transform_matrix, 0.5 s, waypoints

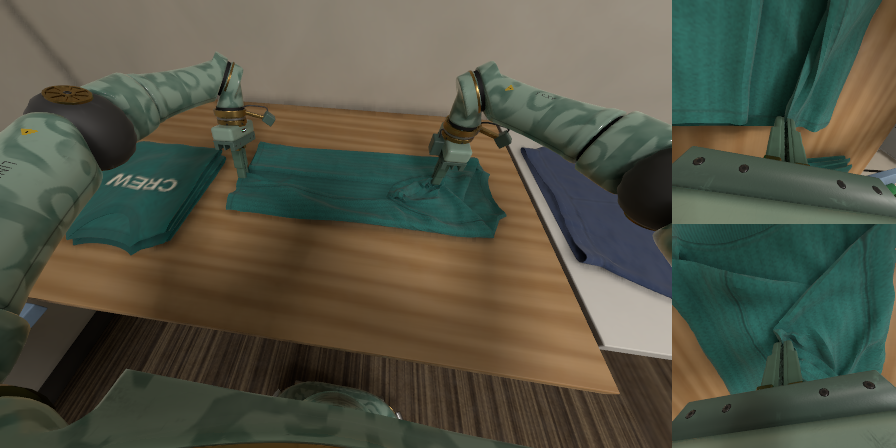R 656 -176 42, 0 0 -100, -100 0 0, 2. L 609 322 36, -34 -2 -94, -94 -1 34, 2. Base. Head 9 54. Camera 190 11 447, 58 9 -81, 15 -99 0
right matrix: 0.001 -1.000 -0.002 0.656 -1.000 -0.001 0.001 -0.176 -0.001 0.002 -1.000 0.042; gripper: 0.002
left matrix: 0.011 -0.939 -0.343 0.609 -1.000 -0.006 -0.015 0.322 0.012 0.343 -0.939 0.036; gripper: 0.002
base: 0.000 0.000 0.000
head: 0.150 0.948

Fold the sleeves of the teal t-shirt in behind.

right gripper: 0.000
left matrix: 0.011 -0.943 -0.333 0.612 -1.000 -0.006 -0.014 0.322 0.011 0.333 -0.943 0.036
